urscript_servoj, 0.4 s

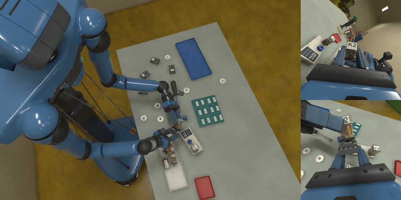R joints -20 -8 106 34 -53 121, 480 33 957, 50 65 -57, 86 -46 23, 39. L joints 11 -12 98 86 -62 139, 487 97 996, 63 -77 -9, -44 -45 78, 34. Torso joints 776. Base. Camera 588 -339 2294, -20 36 -91, 95 31 -9
servoj([-0.3432, -0.1400, 1.8505, 0.5983, -0.9180, 2.1205]) # right
rq_move(150) # right
servoj([0.1990, -0.2171, 1.7124, 1.5090, -1.0857, 2.4240]) # left
rq_move(163) # left
set_torso([0.776])
set_base([0.000, 0.000, 0.0000])

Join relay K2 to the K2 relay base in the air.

servoj([-0.3550, -0.1256, 1.8473, 0.6197, -0.8870, 2.1161]) # right
rq_move(176) # right
servoj([0.1798, -0.2127, 1.6970, 1.4852, -1.1084, 2.4453]) # left
rq_move(190) # left
